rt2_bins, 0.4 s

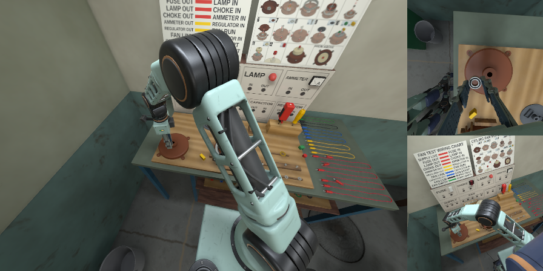R 377 411 134, 0 0 -100, 94 33 0, 33. Base. Camera -5 149 722, 61 12 -78, 19 -98 0

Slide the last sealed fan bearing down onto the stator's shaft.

0 145 60 153 128 128 156 202 128 128 128
